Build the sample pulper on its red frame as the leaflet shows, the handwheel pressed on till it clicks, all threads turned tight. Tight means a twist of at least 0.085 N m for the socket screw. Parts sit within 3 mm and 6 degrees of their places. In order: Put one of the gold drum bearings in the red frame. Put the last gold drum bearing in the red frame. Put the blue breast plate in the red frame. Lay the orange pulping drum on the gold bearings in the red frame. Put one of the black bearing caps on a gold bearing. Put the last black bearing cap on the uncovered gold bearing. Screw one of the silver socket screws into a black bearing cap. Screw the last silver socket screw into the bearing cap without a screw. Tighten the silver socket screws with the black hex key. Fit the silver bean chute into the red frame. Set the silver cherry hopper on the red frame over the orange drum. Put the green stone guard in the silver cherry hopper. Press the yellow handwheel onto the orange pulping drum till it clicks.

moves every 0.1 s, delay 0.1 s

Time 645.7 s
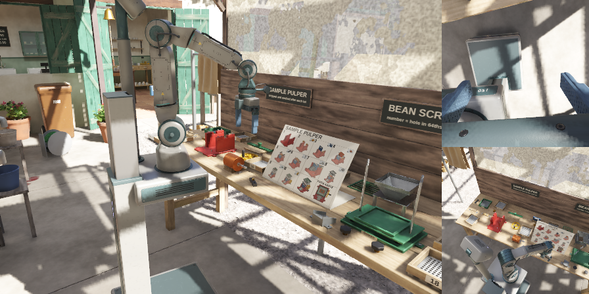C518 R529578548500600500546500411110e447487557

hold
R498500494500503500500
R496500484499508500500
R492500470499515499500
R488500459499520499460
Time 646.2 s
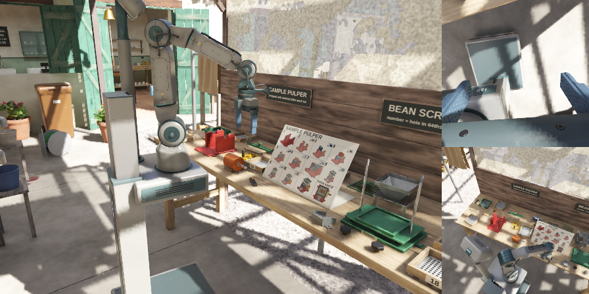C518 R528578543500600499539499408110e447487557

R484500452499524499460
R481500449498527498469
R478500448498528498500
R475500448498528498500
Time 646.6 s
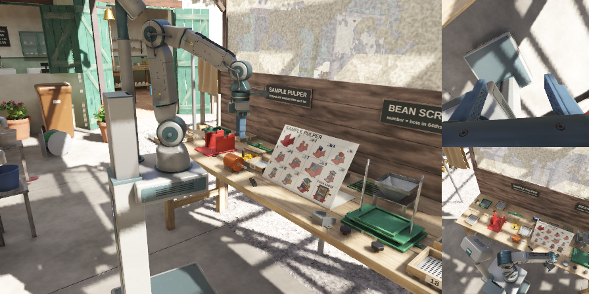C518 R521578523502600497504497400056e444488556

R472500450498528498500
R470500452498527498500
R468499455498527498500
R468500458499526498500
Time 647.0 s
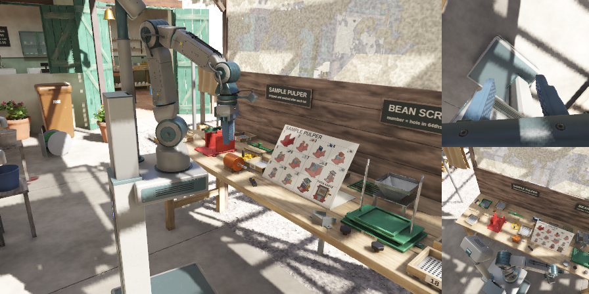C518 R509578503503600495465496406050e443488557

R471500464499523498500
R475500472499518498500
R484500483499512499500
R493500493
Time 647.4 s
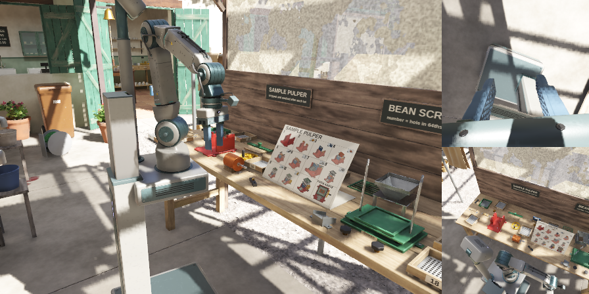C518 R497578489504600493439497421050e443488557

hold
hold
hold
B501500502
B502500506
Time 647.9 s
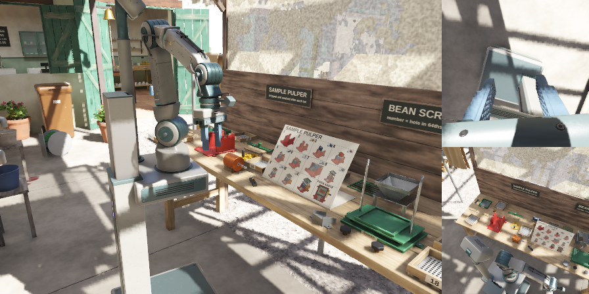C518 R497578488504600492437496423050e443488557

B504500513
B507500521
B509500528
B512500534
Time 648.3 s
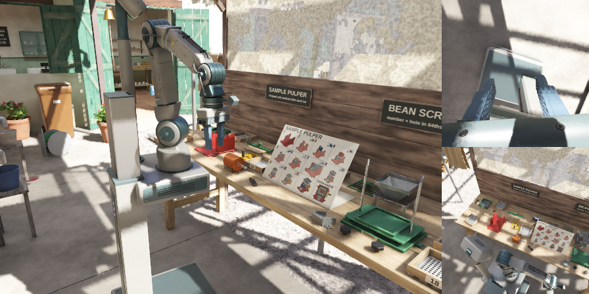C518 R500578491504600492439496421050e444488558

B514501540
R501500500 B516501546
B517501552
B519501556
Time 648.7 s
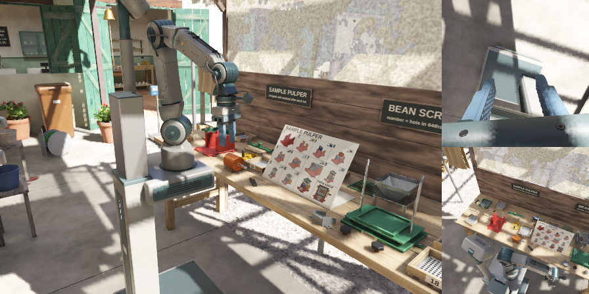C518 R512578501505600493448496414050e449488561

B521501562
B523501566
R500500501 B524502571
B525502575
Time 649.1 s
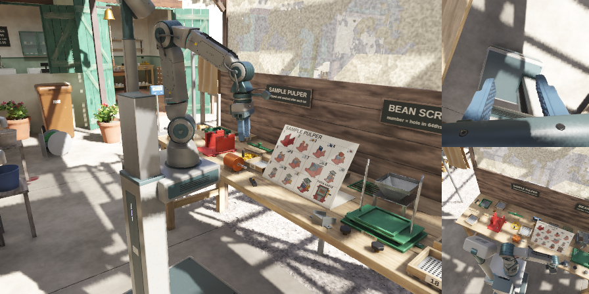C518 R529578522506600494466496406050e456488569

B527502579
B528502580
B529502584
B529503587
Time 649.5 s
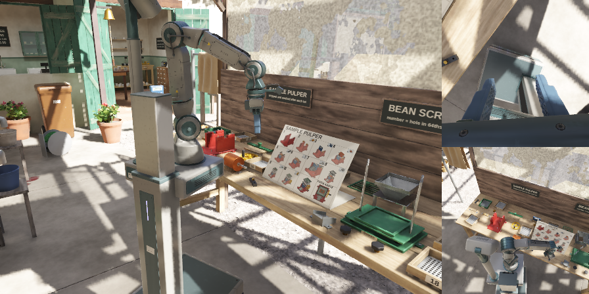C518 R542578545507600495486496401050e460488576

B530503588
B530503588
B530503587
B530503588
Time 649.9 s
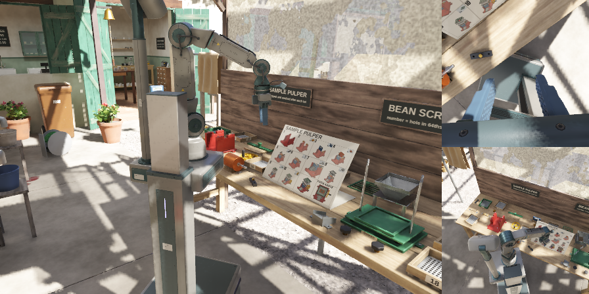C518 R551578578508600497511496401050e464488588

B530503587
B530503586
B530503585
B529503583
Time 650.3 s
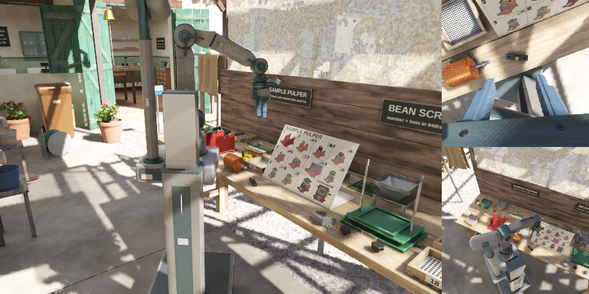C518 R550578617509600500539496408050e465488603

B528503580
B526503577
B525503573
B524502568
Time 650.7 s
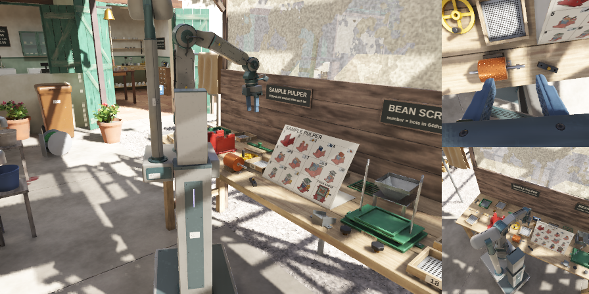C518 R543578645509600502557496418050e463488611

B523502564
B521502561
B519502558
B517502551
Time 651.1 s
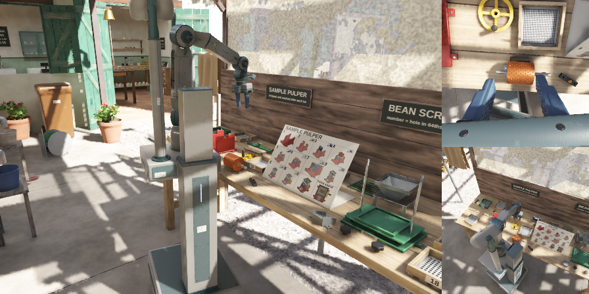C518 R530578671508600503573496432050e458488622

B515502545
B513502539
B511502534
B509502527
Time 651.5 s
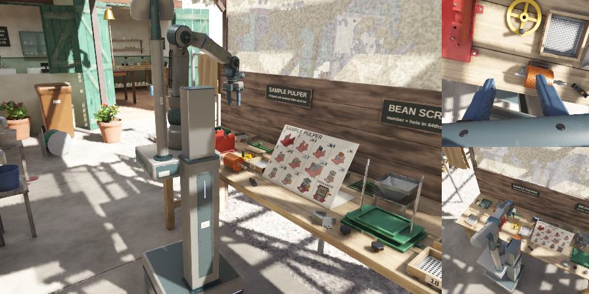C518 R521578683508600504581496441050e456488626

B507501521
R501500499 B504501514
B502501509
B504501505
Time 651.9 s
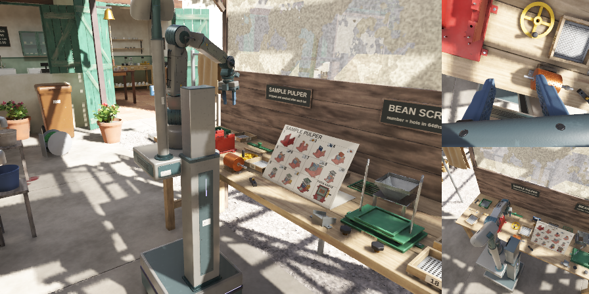C518 R516578689507600505584496446050e454488628

B514501503
B529501500
B543501495
B554500489
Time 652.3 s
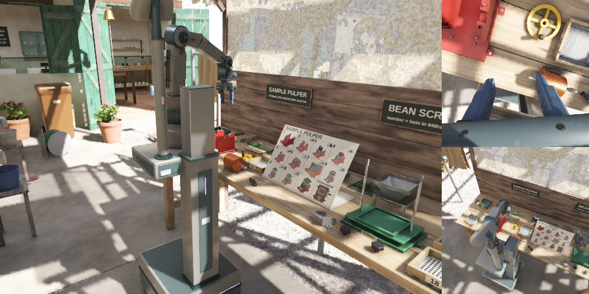C518 R511578695507600505586497448050e451488633

B561500489
B563499489
B561499490
B556498491
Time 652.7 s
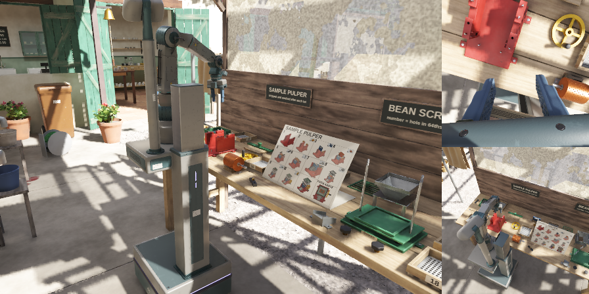C518 R497578715507600505585496448050e437488652

B548498493
B536498494
B521498496
hold
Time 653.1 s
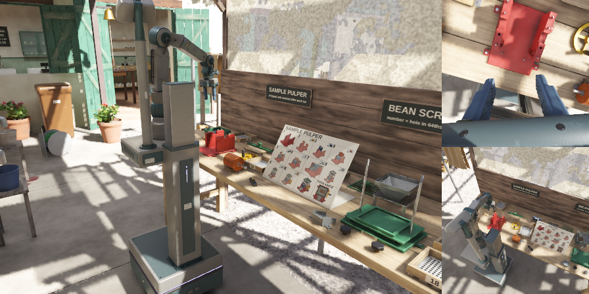C518 R486578731507600505585496447050e425488669

hold
hold
hold
hold
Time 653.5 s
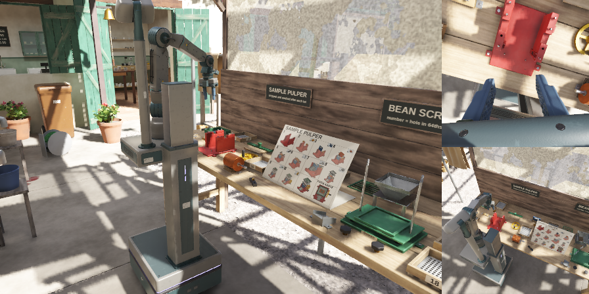C518 R486578731507600505584496446050e424488670

hold
hold
hold
hold
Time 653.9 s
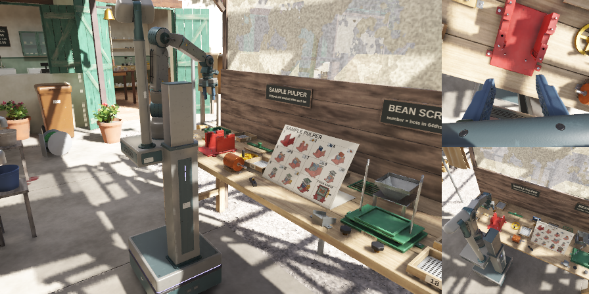C518 R486578732507600505585496447050e424488670

hold
R504509507500501500500 B500500500
R508518516500502501500
R512530527499504501500
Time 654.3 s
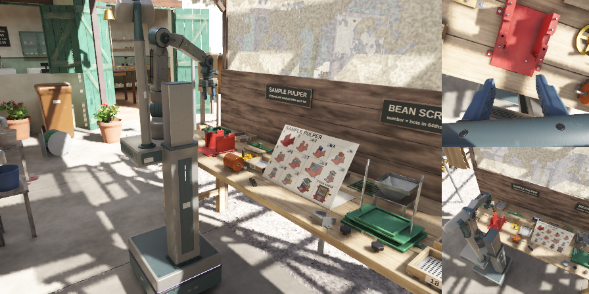C518 R486579733507600505584496446050e424488672

R515537533499505501500
R517542536500505502500
R518543538500505502500
R518544538500506501500
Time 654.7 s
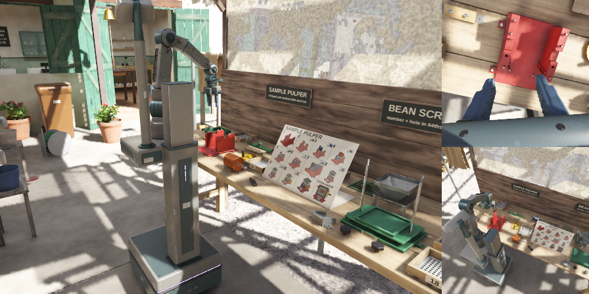C518 R492594745505600503581498441050e429489698

R518544538500506501500
R518544538500506502500
R518544539500506502500
R518545539500506501500
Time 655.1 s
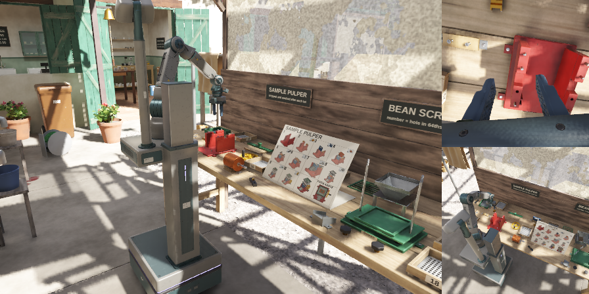C518 R499612761503600502576499435050e437500724

R517546538500505501500
R517546538500505501500
R517545537500505501500
R514539531500505501500
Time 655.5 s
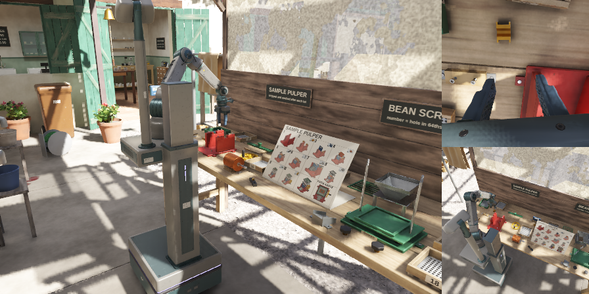C518 R507631776501600500570499429050e446516743

R510530524500504501500
R506516513
R502505505
hold
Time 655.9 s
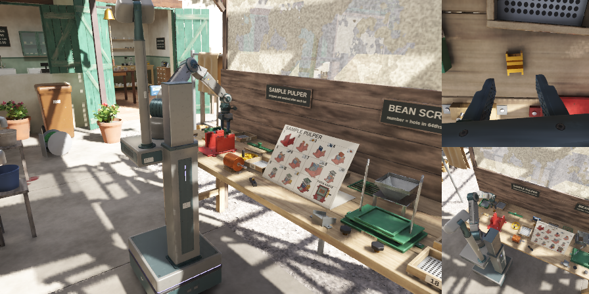C518 R511644786500600499566500425050e452530752

hold
R500508500500501500500
R500516500
R501524501500502500500
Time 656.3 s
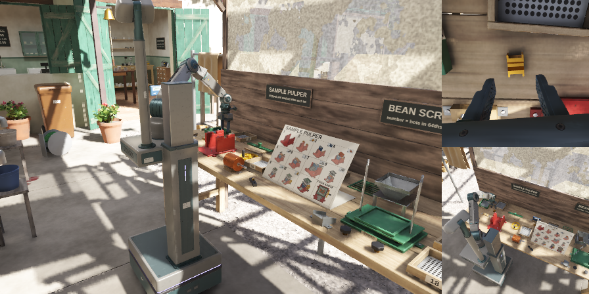C518 R511645786500600500566500425050e453530752

R501527501
R500527500
R500524499
R500518500501501500500
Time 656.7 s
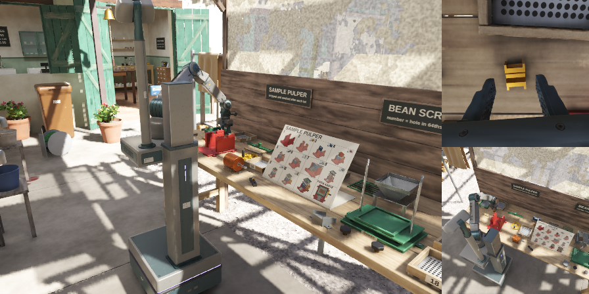C518 R511655787500600500565500424050e456536755

R500514500
R500507500
hold
hold
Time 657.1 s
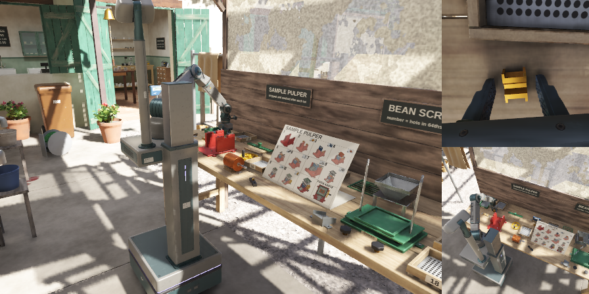C518 R511661787500600501564500423050e458540756

R500500500500500500460
R500500500500500500460
R500500500500500500462
hold
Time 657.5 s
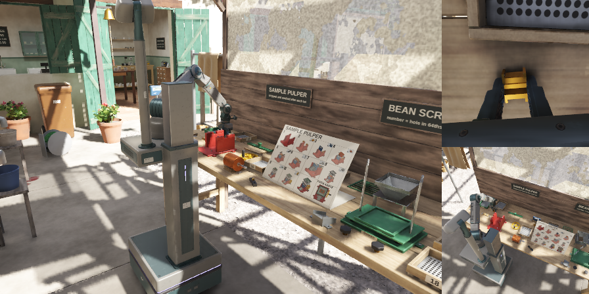C518 R511661787500600501564500423027e458540756

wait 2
R500493500
R500483500
R499469498
R497457494
R493448487
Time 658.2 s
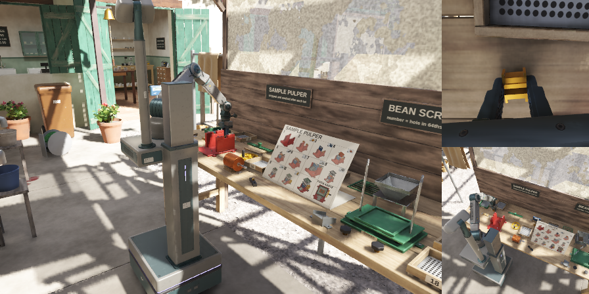C518 R511655786500600501564501423027e456536754

R489444478499501500500
R484447468499502500500
R479454461499503500500
R476467455500503500500
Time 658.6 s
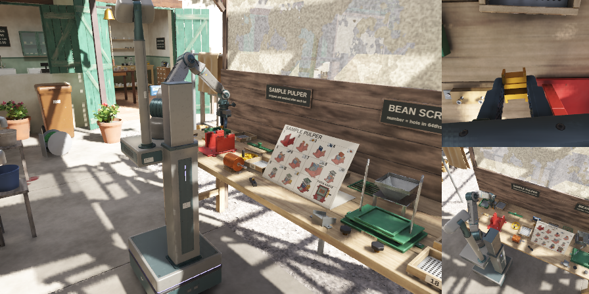C518 R507633778500600500563500422027e448519744

R475482451500503501500
R475498451499503501500
R478509456499503500500
R484516469
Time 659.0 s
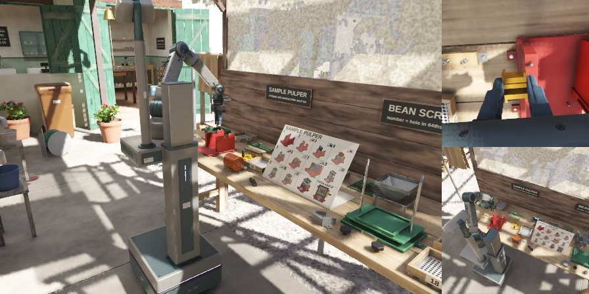C518 R497625759500600501560501420027e440505731

R490518481500501500500
R496515492
R499511498
hold
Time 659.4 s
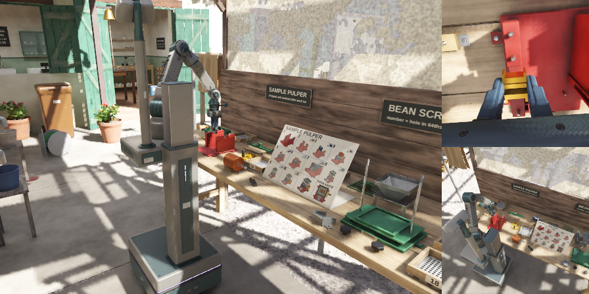C518 R492631749500600501558500419027e441504728

R500502500
hold
hold
R500500501499501500500
R500501501
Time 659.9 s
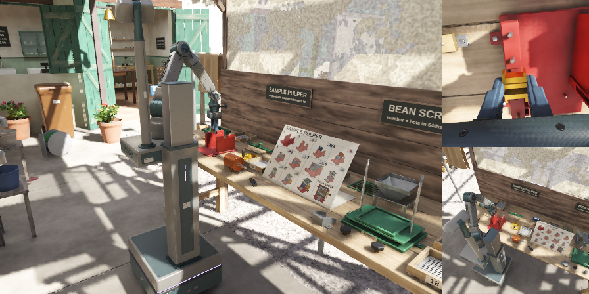C518 R492633749500600500558500419027e442504729

R499502501
R500504500
R500504499
R500503500
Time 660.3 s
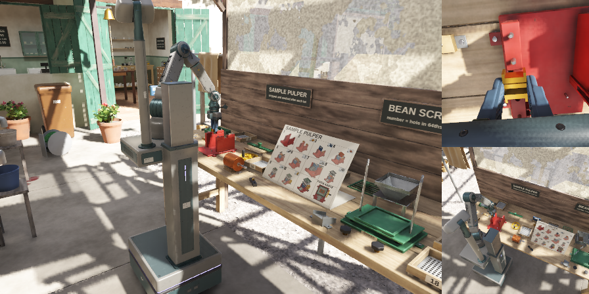C518 R492634750500600500557500418027e442505730

hold
R500501500
hold
hold
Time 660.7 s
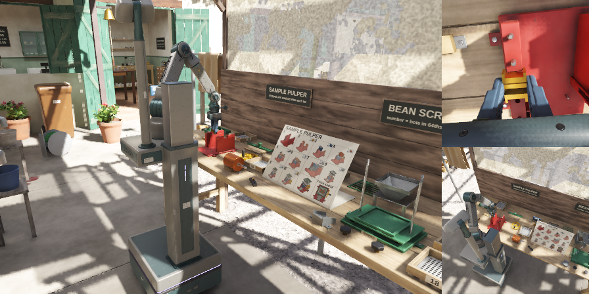C518 R492635750500600500557500418027e443506731

R500501500
R500503500
R500506500
R500507500
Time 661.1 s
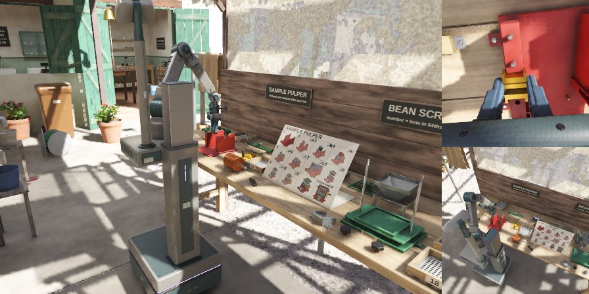C518 R492636750500600500557500418027e443506731

R499507500
R500506500
hold
hold
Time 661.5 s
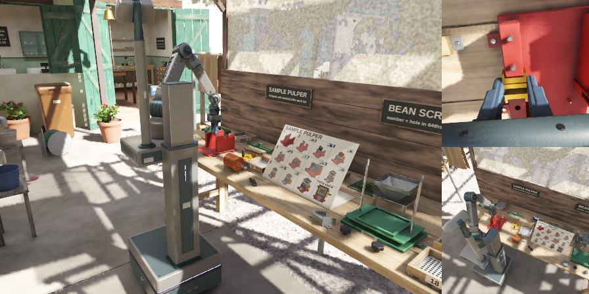C518 R492638750500600500558500418027e445507733

R500502500500500500513
hold
hold
R500500500
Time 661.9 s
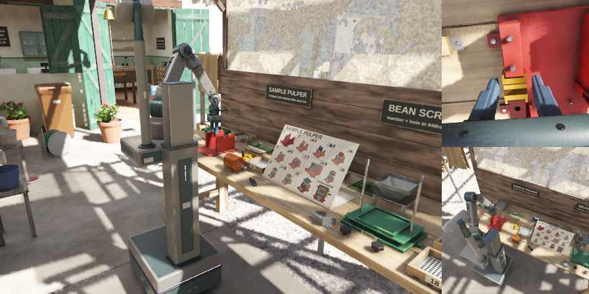C518 R492639750500600500557500418040e445508733

R500498500
R500493500
R500487500
R503480498
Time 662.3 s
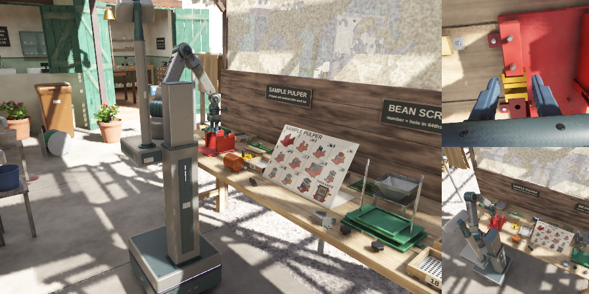C518 R492637750500600500558500418040e445507732

R507475496500501500500
R517474493500503499500
R528475488500505498500e498495493
R539477483500507497500e506498495
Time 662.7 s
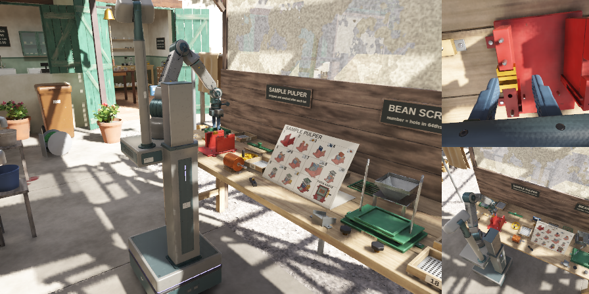C518 R499626747502600500554499416040e442503727

R546478480500508497510e512501495
R550479478500509497500
R550479478500509496500
R550479479501508496500
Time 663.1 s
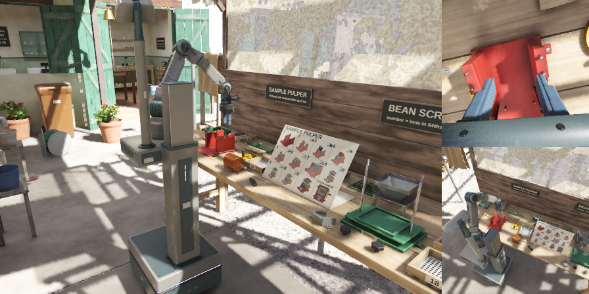C518 R519617738506600500543497410050e447504725

R550479479501508496500
R550479478501509496500
R550479479501509496500
R550479479501508496500
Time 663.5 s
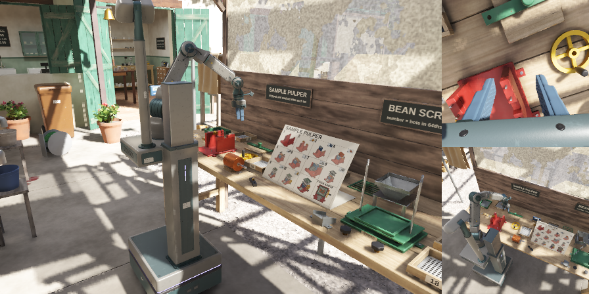C518 R537609731511599500533497406050e454505724

R550479478501508496500
R549479478501509496500
R549479478502509496500
R550479479502508496500
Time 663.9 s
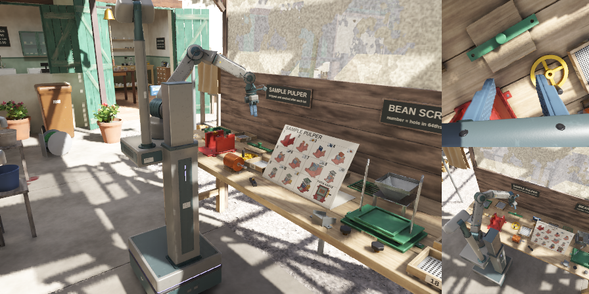C518 R557600722516599500521497402050e465510722

R550479478502508496500
R548480479502508496500
R546481480502508496500
R539484483501507497500
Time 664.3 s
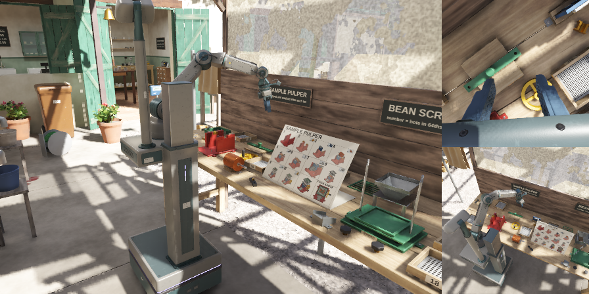C518 R578592713521598501510499400050e477518718

R529487488501505497500
R516493494
R505497498
R500500500
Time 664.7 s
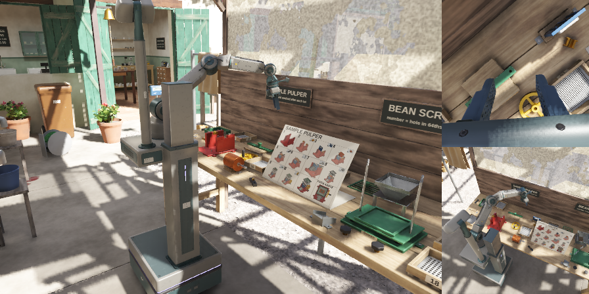C518 R588588709524597500504500400050e487524714

hold
B499500500
B491500500
B477500500
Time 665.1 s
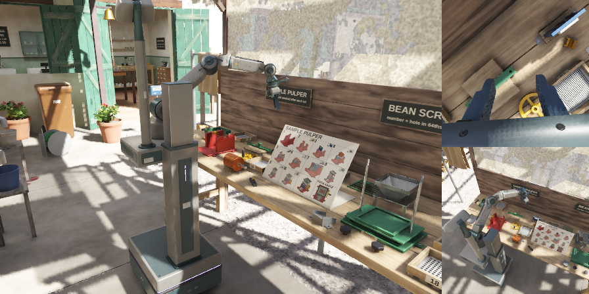C518 R588588708524597500504500400050e487524714

B460500500
B448500500
B443500500
B444500500
